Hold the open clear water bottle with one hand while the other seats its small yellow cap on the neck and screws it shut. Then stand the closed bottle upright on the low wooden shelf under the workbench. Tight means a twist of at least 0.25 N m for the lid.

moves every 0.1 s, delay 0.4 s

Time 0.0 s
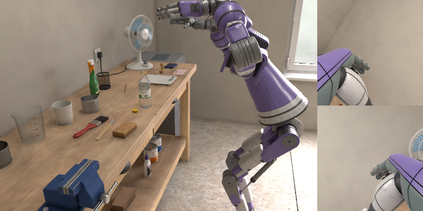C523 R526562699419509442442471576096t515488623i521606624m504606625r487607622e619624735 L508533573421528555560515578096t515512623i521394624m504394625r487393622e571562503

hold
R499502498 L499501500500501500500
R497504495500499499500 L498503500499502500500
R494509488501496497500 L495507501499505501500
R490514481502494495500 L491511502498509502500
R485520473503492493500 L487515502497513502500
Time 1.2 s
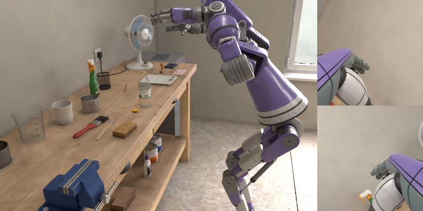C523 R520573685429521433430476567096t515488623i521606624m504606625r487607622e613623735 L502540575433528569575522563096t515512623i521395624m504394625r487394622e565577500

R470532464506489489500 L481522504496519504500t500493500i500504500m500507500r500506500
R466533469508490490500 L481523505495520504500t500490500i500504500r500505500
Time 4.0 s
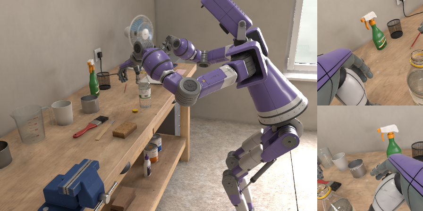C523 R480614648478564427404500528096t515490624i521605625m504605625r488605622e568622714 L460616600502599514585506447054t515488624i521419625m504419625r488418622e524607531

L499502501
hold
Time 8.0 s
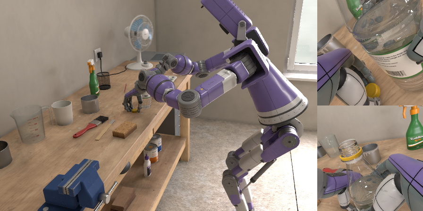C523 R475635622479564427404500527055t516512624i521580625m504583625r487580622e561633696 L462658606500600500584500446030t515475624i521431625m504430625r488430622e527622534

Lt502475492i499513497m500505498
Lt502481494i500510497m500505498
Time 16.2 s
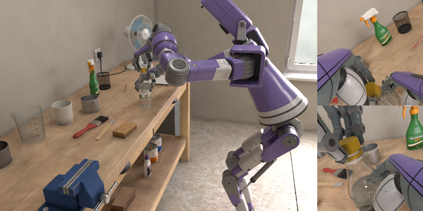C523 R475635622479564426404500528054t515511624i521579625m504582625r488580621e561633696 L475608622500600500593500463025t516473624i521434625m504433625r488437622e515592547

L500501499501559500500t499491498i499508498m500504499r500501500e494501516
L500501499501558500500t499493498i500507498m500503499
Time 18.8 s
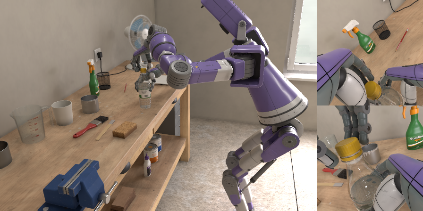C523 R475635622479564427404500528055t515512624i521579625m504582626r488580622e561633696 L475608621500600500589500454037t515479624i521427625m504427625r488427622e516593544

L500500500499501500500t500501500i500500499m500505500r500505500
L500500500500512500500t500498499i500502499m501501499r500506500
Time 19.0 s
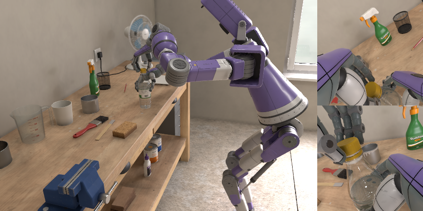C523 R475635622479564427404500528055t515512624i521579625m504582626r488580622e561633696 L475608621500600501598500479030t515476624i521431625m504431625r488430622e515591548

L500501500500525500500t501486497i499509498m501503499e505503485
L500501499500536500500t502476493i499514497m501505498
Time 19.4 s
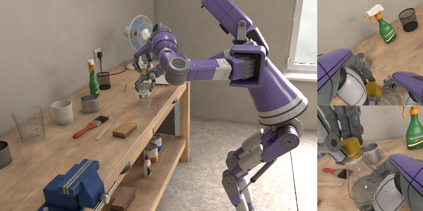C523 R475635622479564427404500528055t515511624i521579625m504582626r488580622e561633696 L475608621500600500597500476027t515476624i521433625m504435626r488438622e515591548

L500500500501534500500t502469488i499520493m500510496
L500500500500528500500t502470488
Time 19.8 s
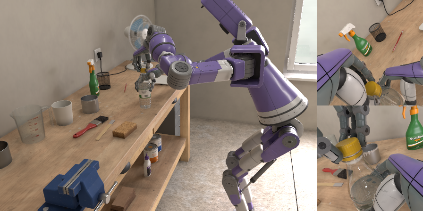C523 R475635622479564427404500528055t515512624i521579625m504582626r488580622e561633696 L475608621500600500572500431023t516472624i521434626m504435625r488440622e517594542

L500500500500521500500
L500500500500521500500
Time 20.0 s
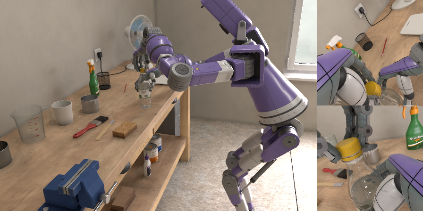C523 R475635622479564427404500528055t515512624i521579625m504582626r488580622e561633696 L475608621500600500556500417022t516472624i521433626m503435625r488440622e517595542

L500500500500520500500e496498509
L500500500500520500500
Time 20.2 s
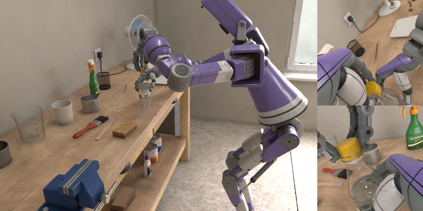C523 R475635622479564427404500528055t515512624i521579625m504582626r488580622e561633696 L475608621500600500543500410022t516472624i521433626m503435625r488440622e517596543

L500500500500521500500t498471489i500521493
L500500500500521500500
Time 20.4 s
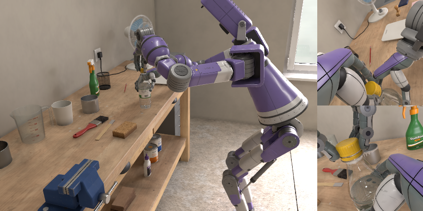C523 R475635622479564427404500528055t515511624i521579625m504582626r488580622e561633696 L475608621500600500530500405022t517472624i520433626m503435625r488440622e516596545

L500501500499521500500
L501500500499520500500t495471489m502508497
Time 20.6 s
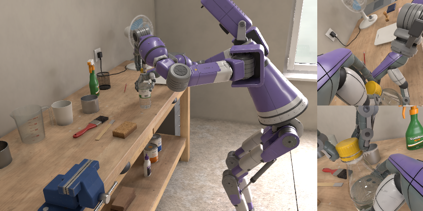C523 R475635622479564427404500528055t515511624i521579625m504582626r488580622e561633696 L475608621500600500517500401022t519472624i520433626m503436625r488440622e516596546

L501500500500521500500
L500501500500521500500t492471488
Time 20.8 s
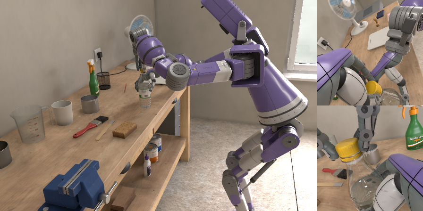C523 R475635622478565427404500528055t515511624i521579625m504582626r488580622e561633696 L475608621500600501505501400022t519472624i521433626m503436625r488440622e515596547

L501501500500521500500
L501501500499521500500
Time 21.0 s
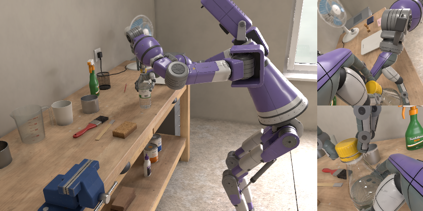C523 R475635622478565427404500528055t515511624i521579625m504582626r488580622e561634696 L475608621500600500488500401022t521472624i521433626m503437625r488440622e514595552

L501501500499521500500t491470488i500522492m501505497
L500501500499521500500
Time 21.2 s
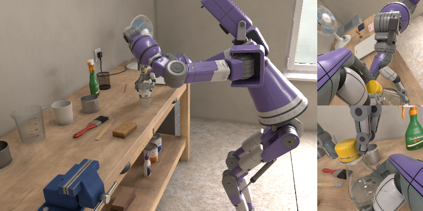C523 R475635622478565427404499528055t515511624i521579625m504582626r488580622e561634696 L475608621500600501474501404022t521472624i521432626m504438625r488440622e513595556

L501501500500521500500t489471488m501507497e498485519
L501501500499521500500e500481518
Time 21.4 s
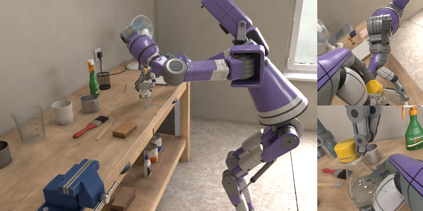C523 R475635622478565427404499528054t515511624i521579625m504582625r488579622e561634696 L475608621500600501461501408022t521472624i521433626m504438625r488440622e512594559

L501501499499520500500e499479519
L500500500500514500500
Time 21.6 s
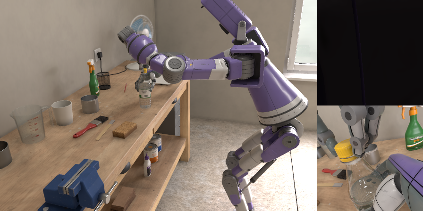C523 R475635622478565427404499529054t516511624i521579625m504582625r488579622e561634696 L475608621500600501451500413021t521471624i521433626m504437625r488440622e512593562

Lt487471488i499520493
hold
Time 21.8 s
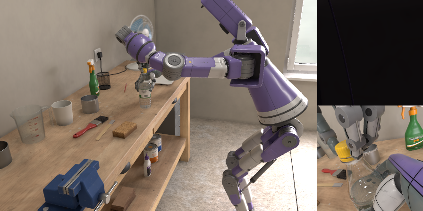C523 R475635622478565427404499529054t516511624i521579625m504582625r488579622e562633696 L475608621500600500437500423021t521471624i522433626m504437624r488440622e512588567

Lt485471488
Lt491477492i499516495m501505498
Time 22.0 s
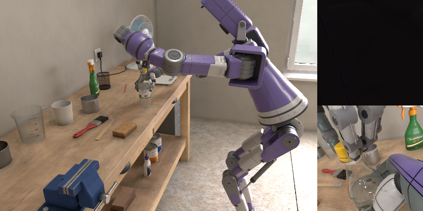C523 R475635622477565427404499529054t516511624i521579625m504582625r488579622e561634696 L475608621500600500430500429021t522471624i522433626m503437624r488440622e512586569

Lt495492498i500505499m500502499
Lt500501500i500499500m500499500r500499500
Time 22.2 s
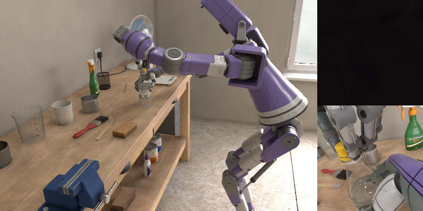C523 R475635622477565427404499529054t517511624i521579625m504582625r488579622e561634696 L475608621500600501429501430021t522471624i522433626m503437625r488440622e512585570

Lt499501500m500498500r500498500
Lt498502500i500498500m500498500r500497500
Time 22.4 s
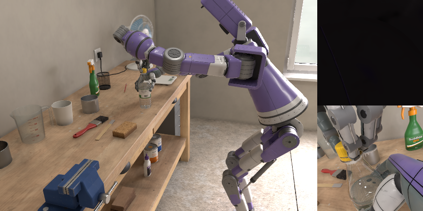C523 R475635622477565427404499529054t517511624i521579625m504582625r488579622e561634696 L475608621500600501429501430021t522471624i522433626m503437625r488440622e512585570

Lt498502500i500498500m500498500r500497500
Lt497506500i500495500m500494500r500493500
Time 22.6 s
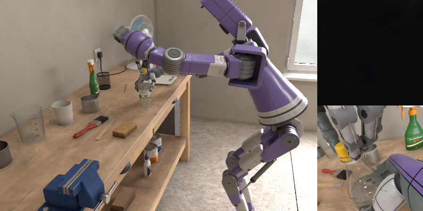C523 R475635622477565427404499529054t516511624i521579625m504582625r488579622e561634696 L475608621500600501429500430022t524472624i521432626m503437624r488440622e512585570

Lt494508500i500494500m501490500r500488500
Lt494506500i500496499m501493500
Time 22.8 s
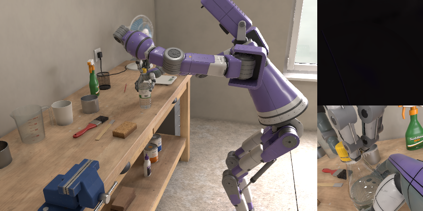C523 R475635622478564427404499528054t516511624i521579625m504582626r488579622e561634696 L475608621500600501428500431025t524474624i521432626m503435625r488439622e512585571

Lt495502500
Lt497502500i500498500m500498500r500496500
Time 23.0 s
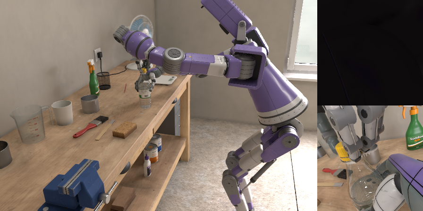C523 R475635622479564427404500528054t516511624i521579625m504582626r488579622e561634696 L475608621500600500428500431028t523475624i521430626m503434625r488437622e512585571

L500496500t499506500i500493500m500493500r500492500
L500490499t499506500r500493500
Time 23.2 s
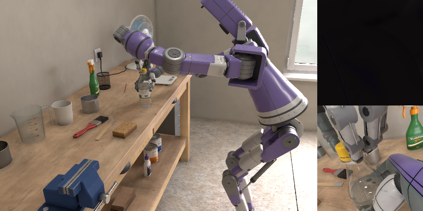C523 R475635622479564427404500528054t516511624i521579625m504582626r488579622e561633696 L475608621500600500428500431040t518481624i521425625m504426625r488427622e512585571

R501497500 L501480497501500500500
R503493500500499500500 L503471494503499500500
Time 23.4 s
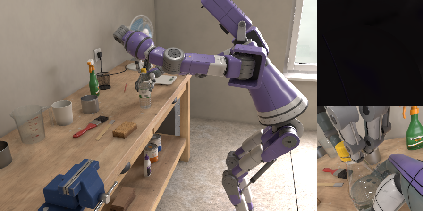C523 R475635622479564427404500528054t516511624i521579625m504582626r488579622e561633696 L475608621500600500428500431041t516481624i521425625m504426625r488425622e512585571

R509489497500497500500 L506464487507498501500e504484481
R517487494500495500500 L509461478510498502500e506484466
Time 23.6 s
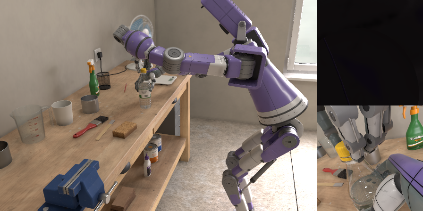C523 R475635622479564427404500528054t516511624i521579625m504582626r488579622e561633696 L475606621500600500428501431051t515486624i521420625m504420625r488419622e512584571

R529488489500493500500 L513458469514497502500e508490454
R537489487499490500500 L515460465517496501500e509500452
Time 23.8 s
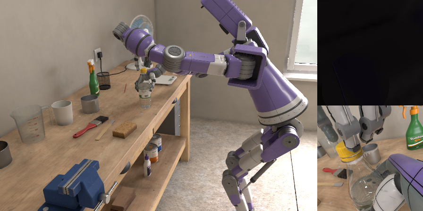C523 R475635622479565426404500527054t514511624i521579625m504582626r488580622e561633696 L476601620500600502428502431053t515487624i521419625m504419625r488418622e512581571

R545493484499488500500 L516460462519496501500e512504451
R550496482499486500500 L516460462519496501500e514502455
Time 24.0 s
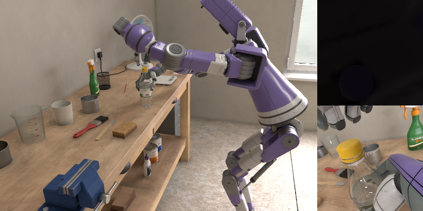C523 R477633621481565426403500525054t513511624i521579625m504582626r488580622e561633697 L477595618499600507429504430053t515487624i521418625m504419625r488418622e513580569

R553499480500485500500 L516462463518496501500
R552500481500485500500 L516461463518496502500
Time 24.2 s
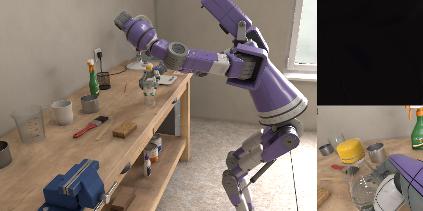C523 R486630618486564425402500518054t513511624i521579625m504582626r488580622e563633699 L480585610497598520431513429054t515487624i521418625m504419625r488418622e515577555

R548505482500487499500 L516462462518496502500
R541511484499489499500t504535492i499482497r500494499 L515463464518496501500
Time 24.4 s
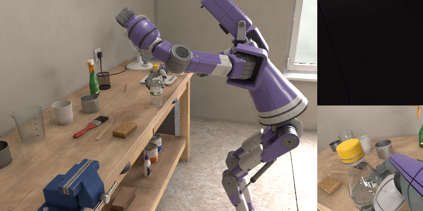C523 R493630615491564424401500512054t513511624i521579625m504582626r488580622e564633700 L482578604496595530432520429054t515487624i521418625m504419625r488418622e516578550

R532521487499491499500 L514466467517497501500
R523532489 L512470472514497501500
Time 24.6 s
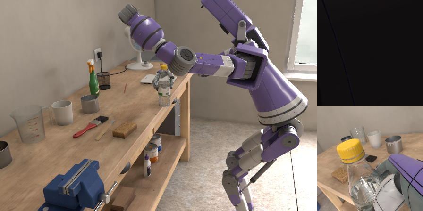C523 R507630610501564423400500499054t513511624i521579625m504582626r488580622e567635703 L486568595493589545435530431054t515487624i521418625m504419625r488418622e521578538

R512541493 L508479481510498501500
R505547495 L505487488506499500500
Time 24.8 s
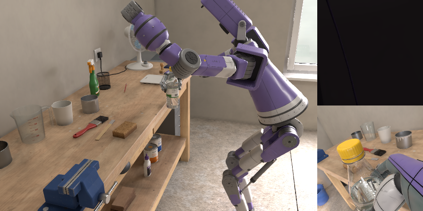C523 R516632606507564423400500491054t513511624i521579625m504582626r488580622e569637703 L489560588491583556436538433054t515487624i521418625m504419625r488418622e524579532

R501545497500501500500 L503494494503500500500
R500537497 L501498498
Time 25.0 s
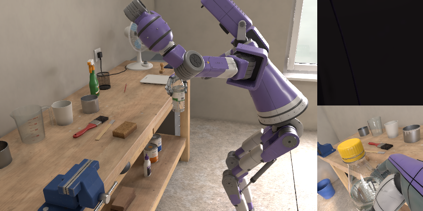C523 R521638604510563423401500487055t514511624i520579626m504582626r488580622e573641703 L492553582488576564437544436054t515487624i521418625m504419625r488418622e526579528

R500524498500501500500
R500515499
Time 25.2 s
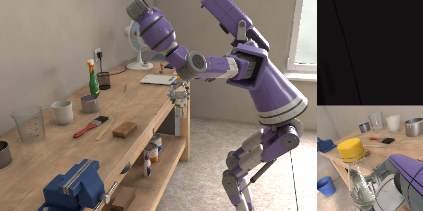C523 R522647602511563423401501487055t514511624i520579626m504582626r488580622e577646703 L493550579488573567438547438054t515487624i521418625m504419625r488418622e527579527

R499506500500501500500
hold
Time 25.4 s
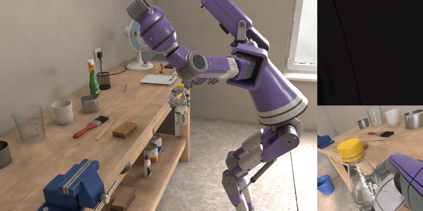C523 R522656602510563423401500488055t514511624i520579626m504582626r488580622e581649702 L493549579488572568438548438054t515487624i521418625m504419625r488418622e527579527

hold
hold
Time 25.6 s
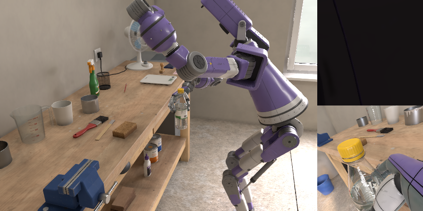C523 R522659601510563423401501488055t514511624i520579626m504582626r488580622e582650702 L493550579488572568438548438054t515487624i521418625m504419625r488418622e527579527

R501500500 L500501500
R501504500e500506499 L500505500e496508504
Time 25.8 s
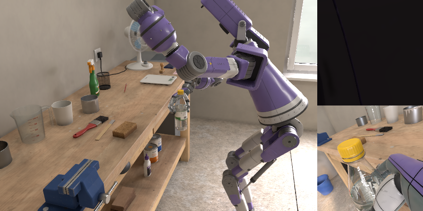C523 R522660601509563423401501489055t514511624i520579626m504582626r488580622e582651701 L493550579488572568438548438054t515487624i521418625m504419625r488418622e527579527

R501509500t504535492e500511500 L499509500e492516507
R500513501e499515500 L499514501e491521508
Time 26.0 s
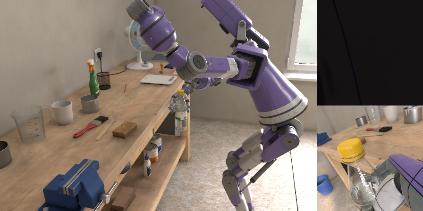C523 R522660601509563423401501489055t514511624i520579626m504582626r488580622e582651701 L493550579488572568438548438054t515487624i521418625m504419625r488418622e527579527

R499515501500500500500e498517500 L499517501e492523507
R500520501e499521500 L500521500e492528506
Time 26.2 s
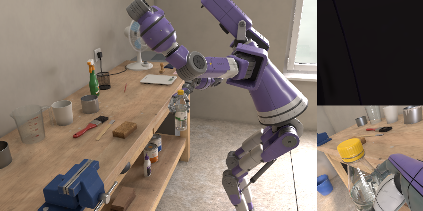C523 R522661601509563423401500489055t514511624i520579626m504582626r488580622e583652701 L493550579488572568438548438054t515487624i521418625m504419625r488418622e527580527

R500523500e500523500 L500525500500500499500e492531505
R500525500e501524500 L500527500e493532504
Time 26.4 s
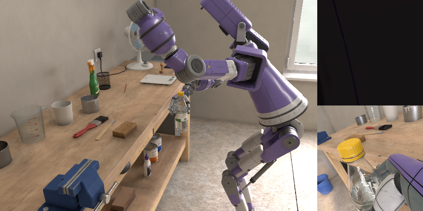C523 R522664601509563423401501489055t515511624i520579626m504582626r488580622e583655701 L493553579488572568438548438054t515487624i521418625m504419625r488418622e525585529

R500524500e500523500 L500526500e494529504
R500523500e500523500 L500523500e494526504
